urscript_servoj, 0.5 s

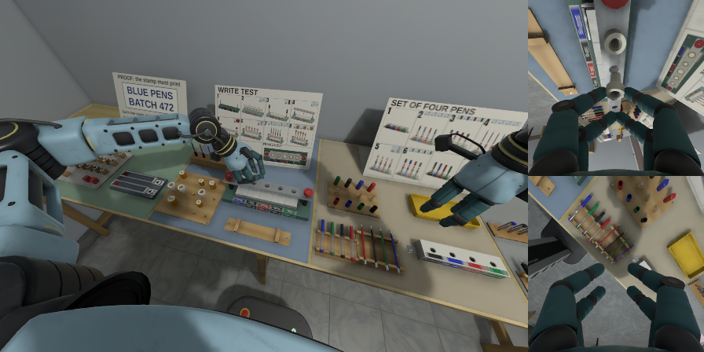R joints 141 68 -124 119 112 -94 87, 391 -278 258, 0 0 -100, 76 -65 0, 30, tips 19 -23 131, 19 23 131, -19 24 131, -19 -23 131. L joints 96 62 -102 115 -79 53 45, 470 135 144, 18 -49 -85, 98 0 21, 19, tips 19 16 131, 19 -19 131, -19 -6 127, -19 7 128. Torso joints 655. Base. Head 15 50. Camera 127 20 569, 62 17 -77, 26 -97 0
servoj([2.4632, 1.1814, -2.1686, 2.0843, 1.9546, -1.6341, 1.5224]) # right
rq_move(187) # right
set_thumb([0.019, -0.023, 0.131]) # right
set_index([0.019, 0.023, 0.131]) # right
set_middle([-0.019, 0.024, 0.131]) # right
set_ring([-0.019, -0.023, 0.131]) # right
servoj([1.6818, 1.0892, -1.7873, 2.0092, -1.3751, 0.9165, 0.7793]) # left
rq_move(211) # left
set_thumb([0.019, 0.016, 0.131]) # left
set_index([0.019, -0.019, 0.131]) # left
set_middle([-0.019, -0.006, 0.127]) # left
set_ring([-0.019, 0.007, 0.128]) # left
set_torso([0.655])
set_base([0.000, 0.000, 0.0000])
set_head([0.2631, 0.8711])

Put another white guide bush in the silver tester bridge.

servoj([2.4646, 1.1803, -2.1672, 2.0823, 1.9569, -1.6364, 1.5218]) # right
rq_move(186) # right
set_thumb([0.019, -0.023, 0.132]) # right
set_index([0.019, 0.024, 0.131]) # right
set_middle([-0.019, 0.023, 0.131]) # right
servoj([1.6990, 1.0710, -1.8355, 1.9852, -1.3568, 0.8875, 0.7597]) # left
rq_move(245) # left
set_thumb([0.019, 0.004, 0.127]) # left
set_index([0.019, 0.001, 0.124]) # left
set_middle([-0.019, 0.001, 0.124]) # left
set_ring([-0.019, 0.000, 0.125]) # left
set_torso([0.654])
set_base([0.000, 0.000, 0.0001])
set_head([0.2627, 0.8698])
